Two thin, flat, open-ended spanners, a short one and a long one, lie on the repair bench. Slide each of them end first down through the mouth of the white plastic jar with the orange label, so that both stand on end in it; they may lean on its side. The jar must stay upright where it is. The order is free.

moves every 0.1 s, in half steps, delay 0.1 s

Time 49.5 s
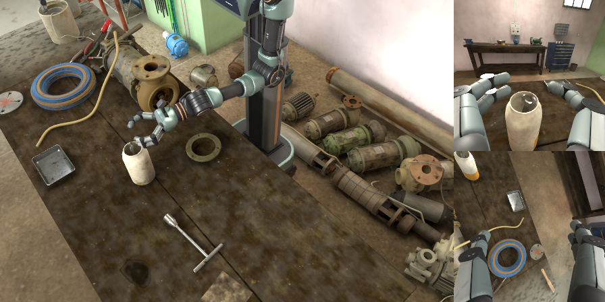C552 R330649518480581445415458469126t500425646i512574647m488574647e386661578 L415721443412507453453500588058t500538636i512463638m488463638e526730520

L560464532
L559472531
L548480524t500501501
L536486517
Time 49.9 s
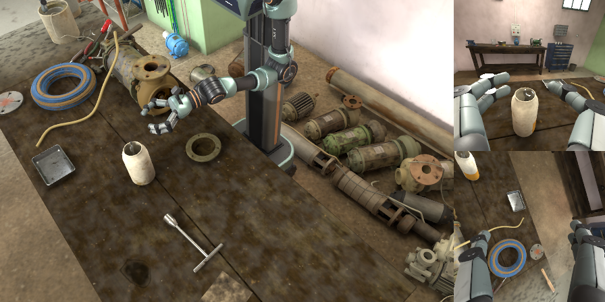C552 R330649518480581445415458469126t500425646i512574647m488574647e386661578 L427714450412507453453500588059t500538636i512462638m488462638e538730524

L518492510
L507496505
hold
hold
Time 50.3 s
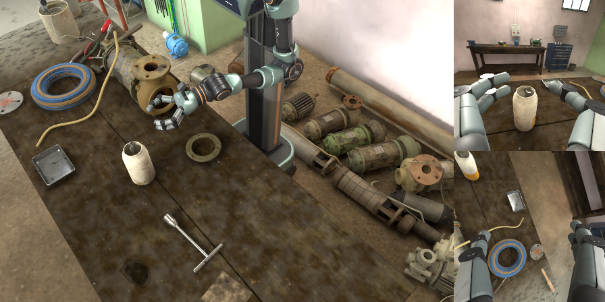C552 R330649518480581445415458469126t500425646i512574647m488574647e386661578 L430713451412507453453500588060t500539637i512462638m488462638e543729525

hold
hold
hold
hold
